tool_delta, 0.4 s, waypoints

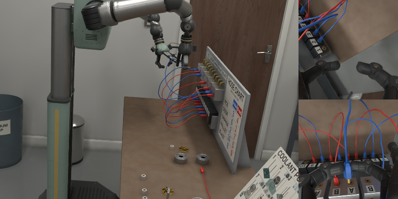R 234 537 2001, 3 100 5, -6 -5 100, 7, tips 0 -14 126, 23 78 145, 0 10 130, -23 77 145. L 160 608 2266, 34 86 -37, -65 50 57, 26, tips 0 23 129, 23 -101 131, 0 -21 130, -23 -102 129. Base. Camera 818, 3 34 94, 100 -9 0

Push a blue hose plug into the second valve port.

R500500500500500500493t500514490i500500500m500476484r500501499 L526508467477483478499t500500500i500495495m500500500r500501501 B500500500
